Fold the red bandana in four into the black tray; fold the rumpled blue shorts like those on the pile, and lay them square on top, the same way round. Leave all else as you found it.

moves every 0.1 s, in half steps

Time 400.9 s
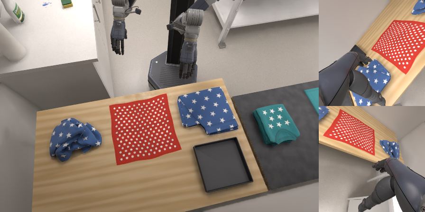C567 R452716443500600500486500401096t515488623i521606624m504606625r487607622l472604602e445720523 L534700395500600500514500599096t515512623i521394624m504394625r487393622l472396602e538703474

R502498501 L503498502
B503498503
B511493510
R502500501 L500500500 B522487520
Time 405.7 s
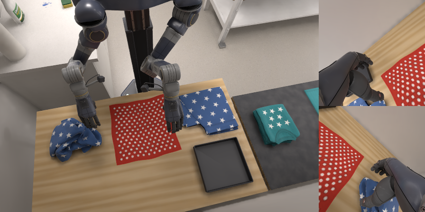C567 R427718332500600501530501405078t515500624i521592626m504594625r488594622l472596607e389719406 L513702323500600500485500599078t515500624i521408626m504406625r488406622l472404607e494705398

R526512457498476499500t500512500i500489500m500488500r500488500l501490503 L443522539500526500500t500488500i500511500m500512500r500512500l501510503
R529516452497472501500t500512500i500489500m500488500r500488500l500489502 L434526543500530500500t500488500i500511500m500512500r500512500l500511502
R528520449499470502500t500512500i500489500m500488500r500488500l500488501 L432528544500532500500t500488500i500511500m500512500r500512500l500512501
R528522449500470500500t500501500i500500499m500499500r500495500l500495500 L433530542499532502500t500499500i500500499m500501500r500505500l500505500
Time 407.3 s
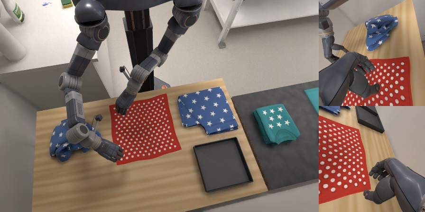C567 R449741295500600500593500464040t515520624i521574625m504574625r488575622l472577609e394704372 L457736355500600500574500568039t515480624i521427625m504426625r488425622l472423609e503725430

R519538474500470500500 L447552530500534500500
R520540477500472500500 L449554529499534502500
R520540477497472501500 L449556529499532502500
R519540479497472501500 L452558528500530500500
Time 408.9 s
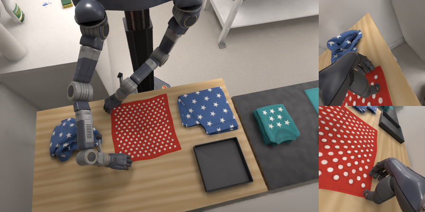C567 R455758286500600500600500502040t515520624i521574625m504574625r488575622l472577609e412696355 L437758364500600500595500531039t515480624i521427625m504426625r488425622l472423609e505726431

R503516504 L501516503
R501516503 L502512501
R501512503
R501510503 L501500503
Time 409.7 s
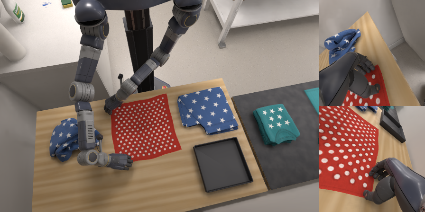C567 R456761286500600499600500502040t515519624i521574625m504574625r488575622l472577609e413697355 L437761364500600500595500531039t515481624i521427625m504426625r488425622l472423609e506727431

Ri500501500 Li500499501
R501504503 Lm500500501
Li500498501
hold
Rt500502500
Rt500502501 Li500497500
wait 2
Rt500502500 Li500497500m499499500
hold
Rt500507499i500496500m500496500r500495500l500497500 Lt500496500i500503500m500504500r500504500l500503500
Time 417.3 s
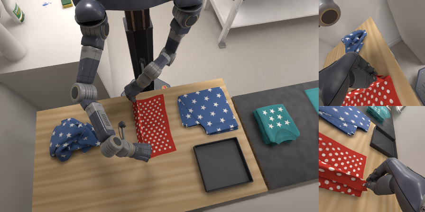C567 R486737294500600500600500502000t517541625i521552626m506547625r487547622l472549610e417695353 L468737372500600500595500531000t515457624i522448626m504450627r488453622l472450610e516730435

hold
hold
R503498504 L503498504
R502498505
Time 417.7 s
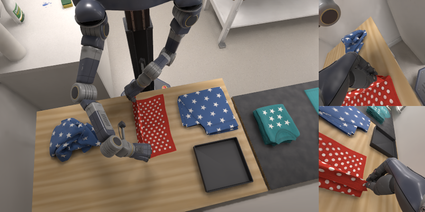C567 R486737294500600500600500502000t517541625i521552626m506547625r487547622l472549610e417695353 L468737372500600500595500531000t515457624i522448626m504450627r488453622l472450610e516730435

hold
hold
hold
hold
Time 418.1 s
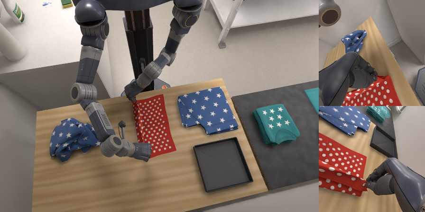C567 R486737294500600500600500502000t517541625i521552626m506547625r487547622l472549610e417695353 L468737372500600500595500531000t515457624i522447626m504450627r488453622l472450610e516730435

hold
hold
hold
hold
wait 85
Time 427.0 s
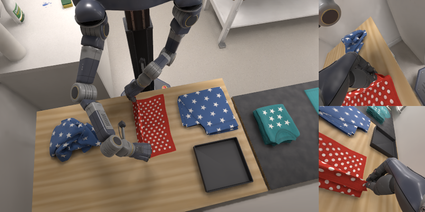C567 R486737294500600500600500502000t517541625i521552626m506547625r487547622l472549610e417695353 L468737372500600500595500531000t517455624i522445627m504451626r488453622l472450610e516730435

hold
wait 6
R507498504 L506500506
R513498505 L514500508
R523500508499500502500 L523500508
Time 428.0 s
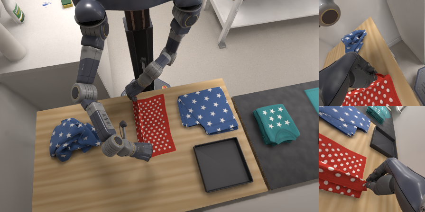C567 R487737295500600500600500502000t517541625i521552626m506547625r487547622l472549610e417695353 L470737373500600500595500531000t517455624i522445627m504451626r488453622l472450610e517731435

R531502510 L532502509
R537504512 L538504510
R542508512 L543508513
R543510513 L545512514
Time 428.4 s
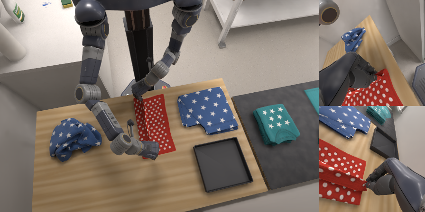C567 R495739297499600500600501502000t517541625i521552626m506547625r487547622l472549610e421695352 L478739375500600500595500531000t517455624i522445627m504451626r488453622l472450610e523732438

R543512513e524498495 L543514513
R542516512e523498497 L542516512
R540518511e524500498 L542518512
R537522512 L540522511
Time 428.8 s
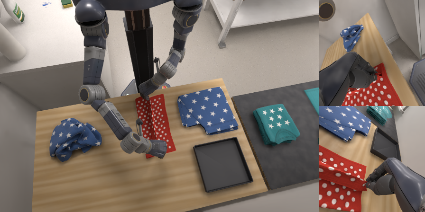C567 R504743299499600500600501502000t517541625i521552626m506547625r487547622l472549610e426695352 L487742377500600500595500531000t517455624i522445627m504451626r488453622l472450610e531733442

R535526511498500499500 L537526512
R531528510 L533530511
R529530509 L531532510
R529532509 L531534510
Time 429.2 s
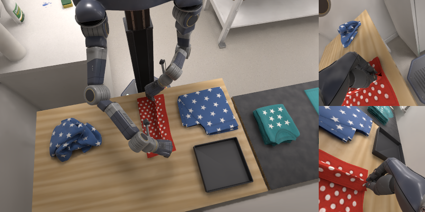C567 R511749301500600500600500502000t517541625i521552626m506547625r487547622l472549610e432697352 L494749379500600500595500531000t517455624i522445627m504451626r488453622l472450610e541732448

R527532508 L530534508
R523530508 L524532507
R518526508 L519528506
R510520506 L513520505
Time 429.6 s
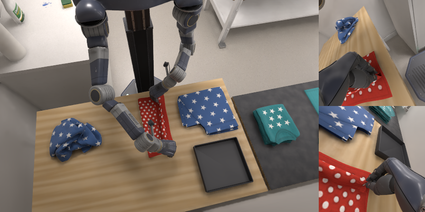C567 R516756302499600500600501502000t517541625i521552626m506547625r487547622l472549610e437698353 L500756381500600500595500531000t517455624i522445627m504451626r488453622l472450610e548731453

R506512506 L507514504
R503504502
L501502503
R499498502
hold
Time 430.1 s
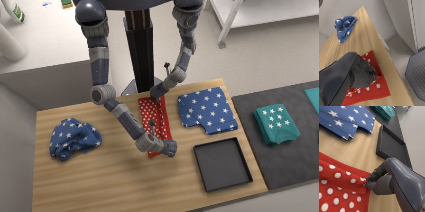C567 R517757302500600499600500502000t517541625i521552626m506547625r487547622l472549610e438699354 L500757381500600500595500531000t517455624i522445627m504451626r488453622l472450610e549730454

hold
hold
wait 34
R497494501 L497494501
R493488501 L493488501
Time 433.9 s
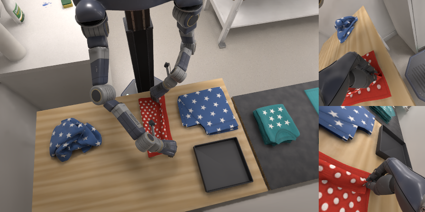C567 R517756302500600499600500502000t517541625i521552626m506547625r487547622l472549610e437699354 L500756380500600500595500531000t516455624i522444627m504453625r488453622l472450610e549730454

R487478499 L488480500
R480472498 L483472497
R476466498 L479466497
R472464496502500501500 L475462495
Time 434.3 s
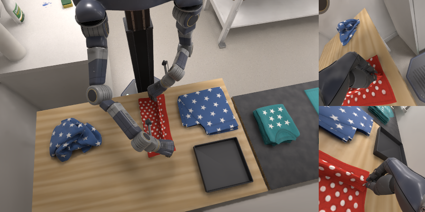C567 R512750301500600499600500502000t517541625i521552626m506547625r487547622l472549610e433698353 L496750380500600500595500531000t516455624i522444627m504453625r488453622l472450610e544732451

R471462495 L472462496
R469462494e474486493 L471464495
R468464496e473486494 L469464494
R466466495e477488496 L469464494
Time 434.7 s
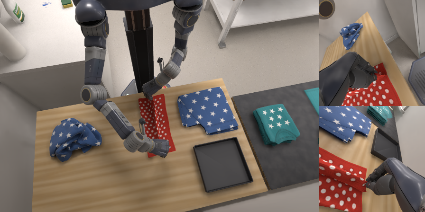C567 R505742300499600500600501502000t517541625i521552626m506547625r487547622l472549610e428696352 L490742378500600500595500531000t516455624i522444627m504453625r488453622l472450610e535733445

R466468495e479490497 L466468495
R464468494 L464470494
R464470494 L463470493e446496474
R463472493 L462472495
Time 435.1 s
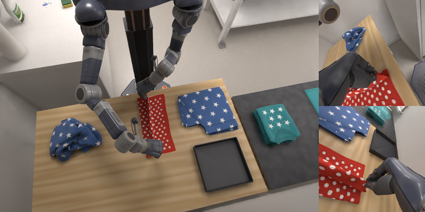C567 R497736298499600500600501502000t517541625i521552626m506547625r487547622l472549610e423694352 L482736376500600500595500531000t516455624i522444627m504453625r488453622l472450610e525732439

R460474494 L460476494
R460476494 L458478493
R458480493 L458482493
R458486493 L460486494
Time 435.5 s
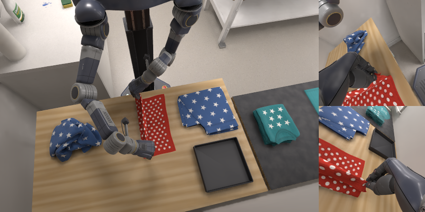C567 R488732296499600500600501502000t517541625i521552626m506547625r487547622l472549610e418693352 L473732374500600500595500531000t516455624i522444627m504453625r488453622l472450610e516730434

R471498495 L468498496
R483510497 L482510499
R503524504 L503524502
R519534506500500500500 L519536506
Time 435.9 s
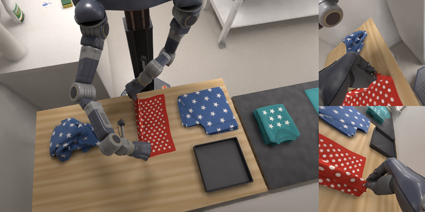C567 R486735295499600500600501502000t517541625i521552626m506547625r487547622l472549610e416694353 L470735373500600500595500531000t516455624i522444627m504453625r488453622l472450610e515730434

R529538509 L530536508
R534534510e516506500 L534532510
R535530511 L535532511
R535528511 L535532511
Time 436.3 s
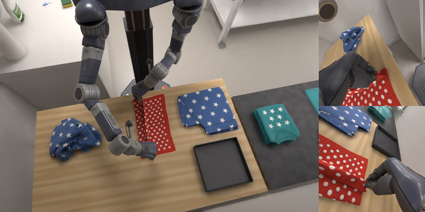C567 R493743297499600500600501502000t517541625i521552626m506547625r487547622l472549610e420696353 L477743375500600500595500531000t516455624i522444627m504453625r488453622l472450610e525732439

R534532510 L536532509
R534532510 L534532510
R534530510 L534532510
R534532510 L534532510
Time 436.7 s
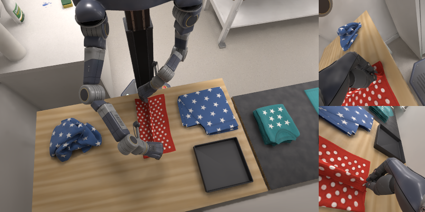C567 R500750298499600500600501502000t517541625i521552626m506547625r487547622l472549610e425698354 L485750377500600500595500531000t516455624i522444627m504453625r488453622l472450610e535733444

R534532510 L534532510
R534528510 L534530510
R531524510 L532526509
R527520508 L527520508
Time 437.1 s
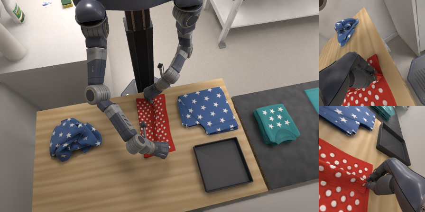C567 R507756300499600500600501502000t517541625i521552626m506547625r487547622l472549610e431700354 L492756378500600500595500531000t516455624i522444627m504453625r488453622l472450610e544732449

R519512506 L518514508
R513506505 L513510505
Le509498500
R501500503
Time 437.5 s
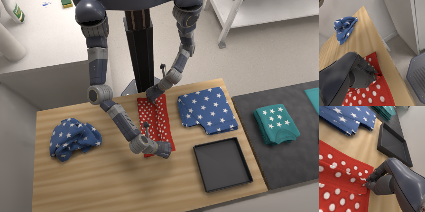C567 R510758301499600500600501502000t517541625i521552626m506547625r487547622l472549610e434700354 L494758379500600500595500531000t516455624i522444627m504453625r488453622l472450610e547731451

hold
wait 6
Rt503536480i497479490m499495496r499504501l499503501 Lt504468481i497524489m501507495r499496501l499497501
Rt500508496i500503500m498515502r498520503l496516503 Lt501496497i499500499m500486502r498481503l496483503
Rt498472501i500531501m499538502r497537502l498535501 Lt499532502i499473500m500464502r498463502l498465501
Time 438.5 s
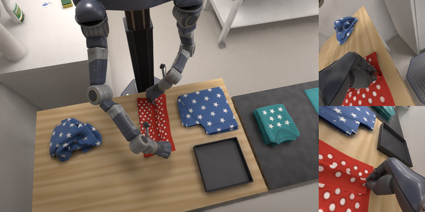C567 R510758301499600500600501502000t517542624i523554627m504550624r486554623l470555611e434700354 L494758379500600500595500531000t516454623i522442627m504450625r486447624l470445611e547731451

Rt498458501i500538499m500539502r499539499l502537497 Lt499545501i499466498m500461501r500461499l501467498
Rt499459500i499532498r502524497l504525495 Lt499543500i499470498r502478497l504475495
Rt500480498m500513498r503511497l503512496 Lt500521499i500485498m500485498r502490497l503487496
Rt500494499r502504499l501505498 Lt500506499i500495499r501495498
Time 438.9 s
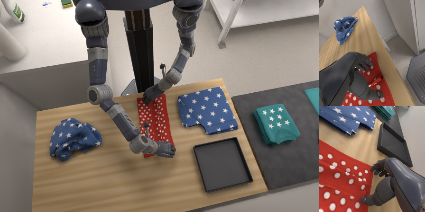C567 R510758301499600500600501502075t515501625i521592626m504590626r487591622l472591608e434700354 L494758379500600500595500531075t515500625i521408626m504411626r487410622l472408608e547731451

hold
R501498503m500501500
Lr500499500l500499500
L501498503
R502498501
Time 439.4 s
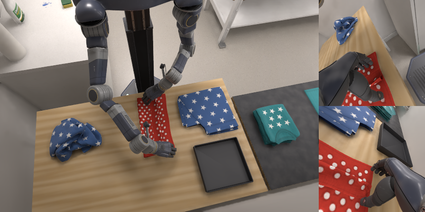C567 R510758301499600500600501502079t515500625i521593625m504593625r488593622l472594608e434700354 L494758379500600500595500531078t515500624i521407625m504406626r487406621l472406608e547731451

hold
R501498503 L502500501
hold
R501498503 L501498503
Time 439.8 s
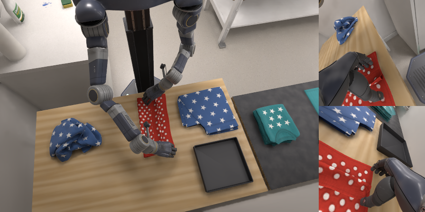C567 R510758301499600500600501502079t515500625i521593625m504593625r488593622l472594608e434700354 L495758379500600500595500531078t515500624i521407625m504406626r487406621l472406608e547731451

hold
L501498503
R501498503
L501500503
R501496503 L501500503
R501496503 L501498503
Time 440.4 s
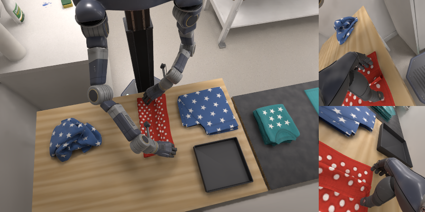C567 R511758301499600500600501502079t515500625i521593625m504593625r488593622l472594608e434700354 L495758379500600500595500531078t515500624i521407625m504406626r487406621l472406608e548731451

R501498503 L502498501
hold
R501498503 L501500503
R501498503
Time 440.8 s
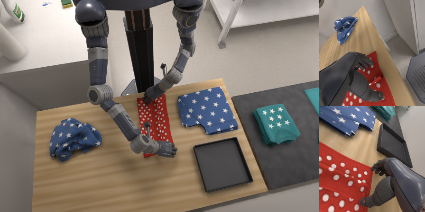C567 R511758301499600500600501502079t515500625i521593625m504593625r488593622l472594608e434700354 L495757379500600500595500531078t515500624i521407625m504406626r487406621l472406608e548731451

L501498503
R502498501
L502498501
R501498503
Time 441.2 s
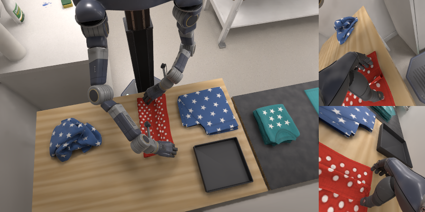C567 R512758301499600500600501502079t515500625i521593625m504593625r488593622l472594608e435700354 L496757379500600500595500531078t515500624i521407625m504406626r487406621l472406608e548731452

hold
hold
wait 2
R499500502 L501502503
R501504503 L501506503
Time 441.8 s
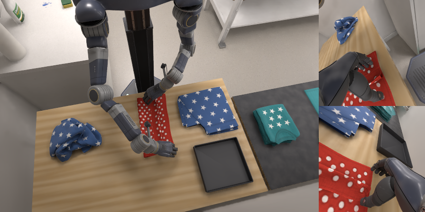C567 R512758301499600500600501502079t515500625i521593625m504593625r488593622l472594608e435700354 L496757379500600500595500531078t515500624i521407625m504406626r487406621l472406608e548731452

R503508502 L503510504
R507508504 L505510503
R510506506499500497500 L508508502
R515506506 L511506504
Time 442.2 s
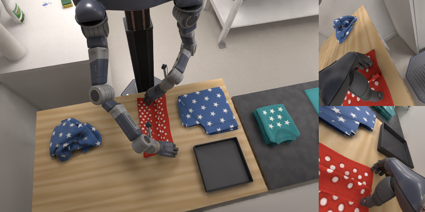C567 R513759301500600500600500502079t515500625i521593625m504593625r488593622l472594608e436700355 L497760380500600500595500531078t515500624i521407625m504406626r487406621l472406608e549730453

R517502507 L513504505
R519498506 L515500506
R518498505 L518498505
R518498505 L518498505
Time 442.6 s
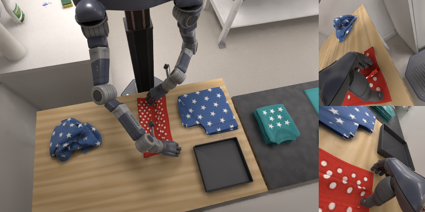C567 R517760302501600500600499502079t515500625i521593625m504593625r488593622l472594608e439700355 L500760380500600500595500531078t515500624i521407625m504406626r487406621l472406608e551730454

R518498505 L517500507
R518498508 L518500508
R518498508 L519500506
R518498505 L518500505
